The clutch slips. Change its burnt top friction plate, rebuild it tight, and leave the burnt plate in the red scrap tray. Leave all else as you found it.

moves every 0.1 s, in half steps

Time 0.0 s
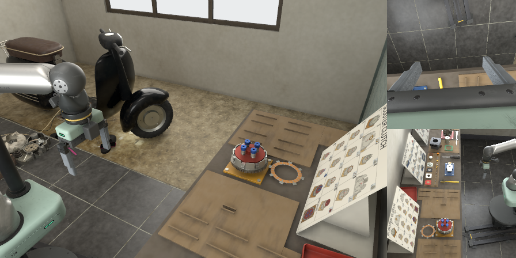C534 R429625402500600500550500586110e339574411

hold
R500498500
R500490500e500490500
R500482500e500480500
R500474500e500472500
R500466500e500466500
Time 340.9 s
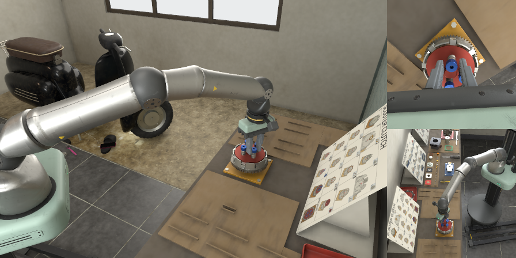C534 R549658448500600500410500457028e472576407

R500500500500384500500
R500500500500384500500
R500500500500384500500
R500500500500388500500
R500502500501424502500
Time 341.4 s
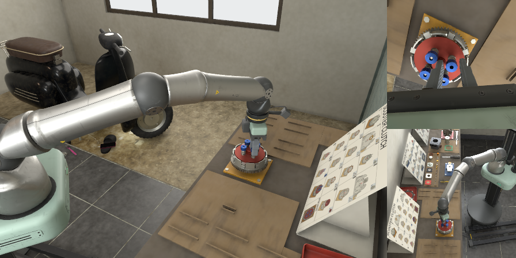C534 R549658448500600500505500400028e473578404

R500500500501470502486
hold
hold
hold
R500498500502504499492
R500498500499542498500
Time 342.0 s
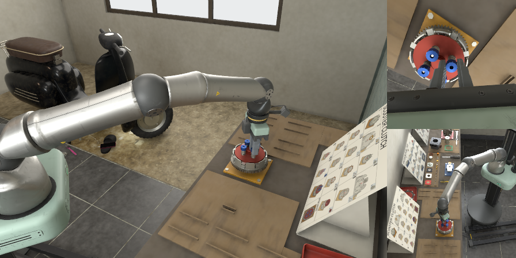C534 R549659448500600500510500401019e474578403

R500498500500588500500
R501498502500610500500e497496506
R500498500500614500500
R500498500500616500500
R500498500500616500500
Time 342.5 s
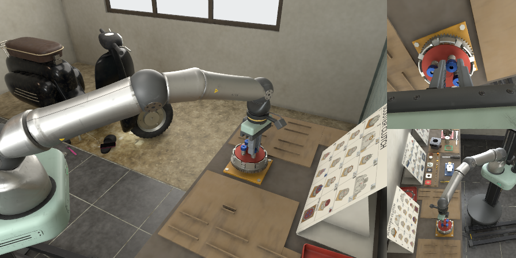C534 R549659448500600500422500437019e473576406

R500498500500616500500
R500498500498616501500
R500498500498616501500
R500498500500616500500
R500498500500616500500
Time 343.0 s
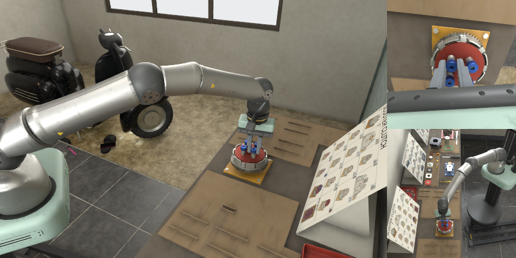C534 R549659448500600501410500543019e471574410

R500498500498616501500
R500498500498616501500
R500498500500616500500
R500498500500616500500
R500498500500616500500
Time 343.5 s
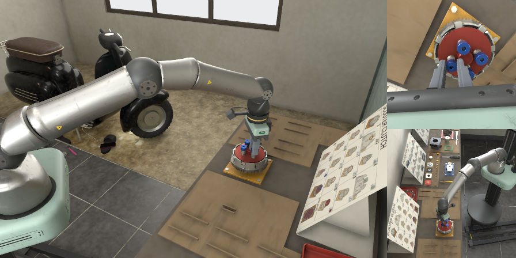C534 R549659448500600500489500599019e469573416

R500498500500616500500e497498511
R500498500500618500500
R500498500500618500500
R500498500500616500500
R500498500500616500500
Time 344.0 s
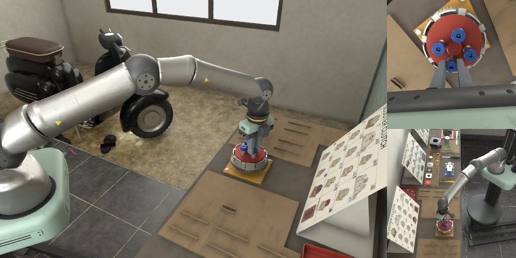C534 R549659448500600500590500543019e468572420

R500498500500616500500
R500498500500616500500
R500498500500616500500
R500498500500616500500
R500498500498612501500
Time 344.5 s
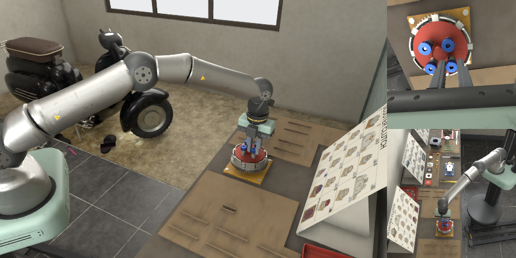C534 R549659448500600500577500437019e466573425

R500498500498574501500
R500498500500528500500
hold
hold
R500498500500500500500
R500498500500500500510
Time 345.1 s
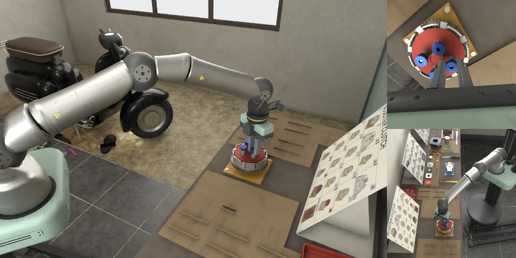C534 R549659448500600500552500415019e465574427

R500498500500500500509
R500498500500496500500
R500502500500460500500
R500502500500412500500
R500500500500390500500
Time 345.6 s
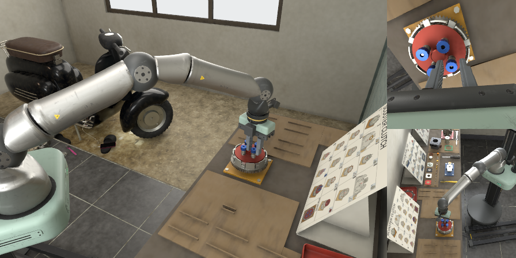C534 R549659448500600500570500428028e466573425

R500500500500384500500
R500500500500384500500
R500500500500384500500
R500500500500384500500
R498500501501384502500e508502474
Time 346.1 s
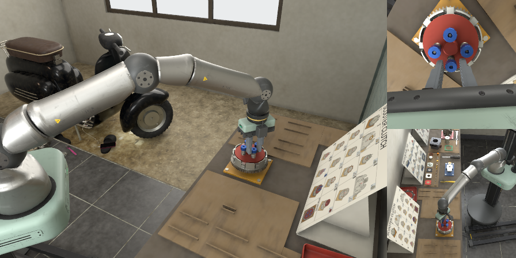C534 R549659448500600500591500542028e467572421

R499500498501384502500
R501500497500384500500
R501500502500384500500
R500500500500384500500
R500500500500384500500
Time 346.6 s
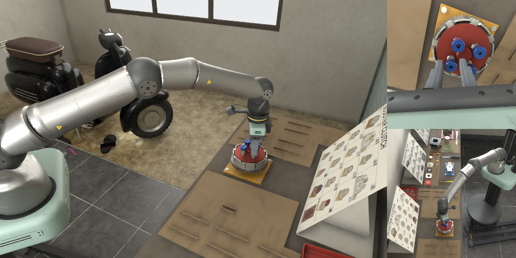C534 R549659448500600500512500599028e469573415

R500500500500384500500
R500502500500384500500
R500500500500384500500
R500500500500384500500
R500500500500384500500
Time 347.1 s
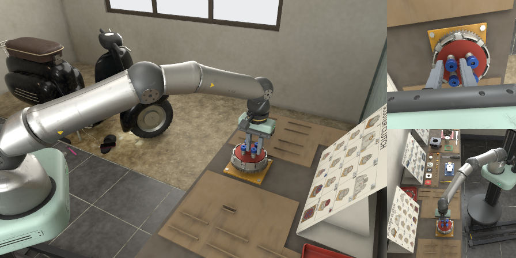C534 R549659448500600500410500544028e471574411

R500500500500386500500
R498500501500384500500
R500500500500384500500
R500500500500384500500e508510482
R500500500500384500500
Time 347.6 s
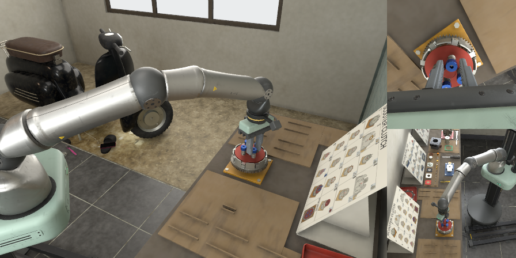C534 R549659448500600500422500438028e473576406

R500500500500384500500
R500500500500384500500
R500500500500388500500
R500500500500424500500
R500500500500472500486
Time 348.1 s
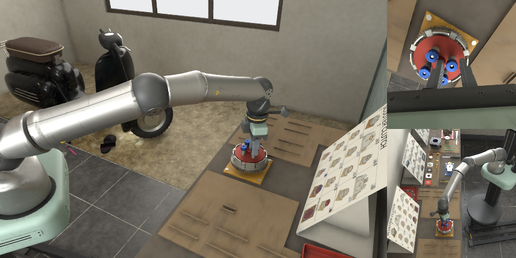C534 R549659448500600500509500400028e474578403

R500500500501496502500
R500500500
hold
R500500500502504499500
R500500500502540499494
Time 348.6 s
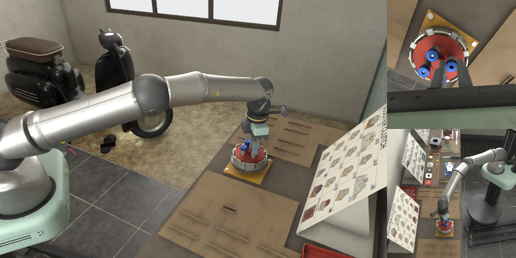C534 R549659448500600500510500401018e474578403

R500500500500588500500
R500500500500610500500
R500500500500616500500e496492509
R500500500498616501500
R500500500498616501500
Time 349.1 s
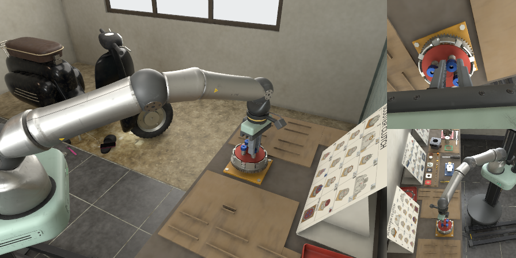C534 R549659448500600500422500437018e473576406

R500500500500616500500
R500500500500616500500
R500500500498616501500
R500500500498616501500
R500500500500616500500
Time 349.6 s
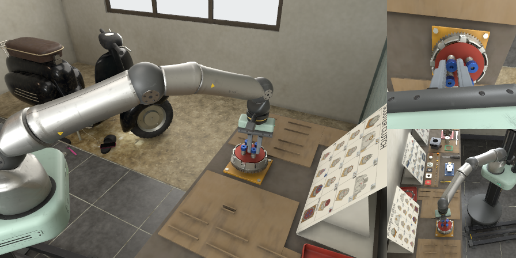C534 R549659448500600500410500544018e471574411

R500500500500616500500e497496511
R500500500500616500500
R500500500500616500500
R500500500500616500500
R500500500500616500500
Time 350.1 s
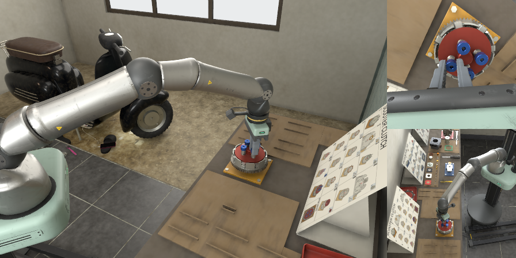C534 R549659448500600500500500600018e469573415

R500500500500616500500
R500500500500616500500
R500500500500616500500
R500500500500616500500
R500500500500616500500
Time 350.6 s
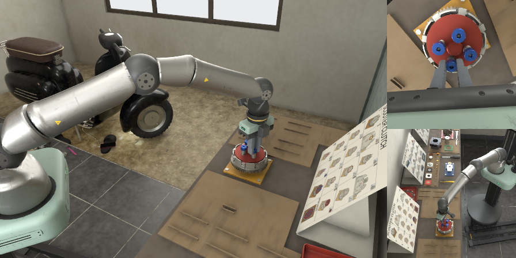C534 R549659448500600500585500553018e467572420

R500500500500616500500
R500500500500616500500
R500500500500616500500
R500500500500616500500
R500500500500612500500
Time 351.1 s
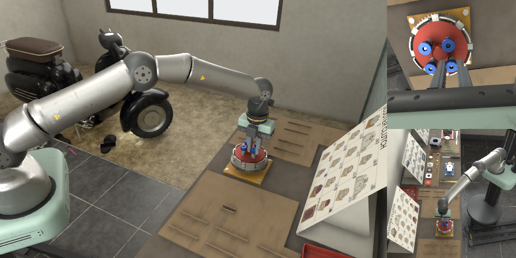C534 R549659448500600500578500437018e466573426

R500498500500576500500
R500498500500528500500
hold
R500498500500500500500
R500498500500500500510
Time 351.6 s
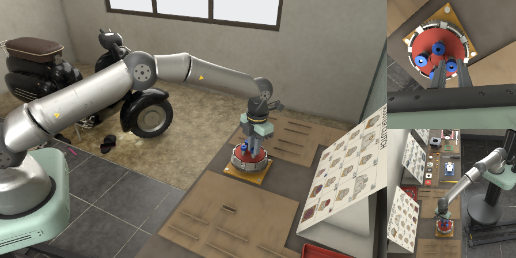C534 R549659448500600500552500415018e465573427

hold
R500500500500496500500
R500502500500460500500
R500502500500414500500e510498478
R500500500500390500500
